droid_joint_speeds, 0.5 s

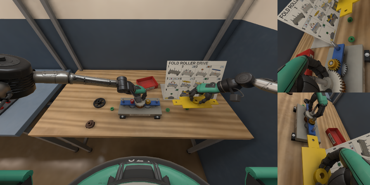R joints 93 84 -111 103 116 -45 -52, 422 -344 161, -1 -1 -100, 58 82 -1, 29, tips 15 24 124, 24 68 125, 6 68 125, -10 42 56, -22 42 51. L joints 89 30 -116 99 58 -32 38, 465 -9 110, 2 2 -100, -63 77 0, 24, tips 15 -27 124, 24 -66 125, 7 -66 125, -10 -43 55, -22 -42 51. Torso joints 370. Base. Head 0 47. Camera 90 0 606, 66 0 -75, 0 -100 0

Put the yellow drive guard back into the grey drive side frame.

[0.06, -0.07, 0.10, -0.11, 0.04, -0.15, 0.03, 0.86, 0.000, 0.000, 0.000, 0.000, 0.000, 0.000, 0.000, 0.000, 0.000, 0.000, 0.000, 0.000, 0.000, 0.000, 0.000, -0.02, 0.00, 0.00, -0.01, -0.01, 0.01, 0.00, 0.90, 0.000, 0.000, 0.000, 0.000, 0.000, 0.000, 0.000, 0.000, 0.000, 0.000, 0.000, 0.000, 0.000, 0.000, 0.000, 0.000, 0.000, 0.000, 0.000, 0.00, 0.00]
